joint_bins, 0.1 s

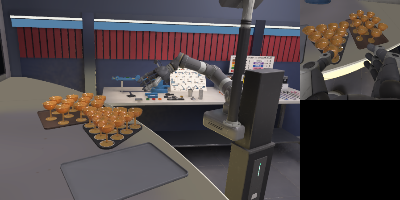R joints 27 83 117 132 100 -71 -29, 395 440 230, 25 78 -57, 95 -30 0, 96, tips 0 -61 176, 30 58 178, 0 59 178, -30 58 178. Torso joints 770. Base. Camera -872 1149 575, 83 -49 -29, -50 -87 3

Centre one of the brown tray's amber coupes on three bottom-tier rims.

128 128 128 128 128 128 128 162 128 128 128 128 128 128 128 128 128 128 128 128 128 152 128 129
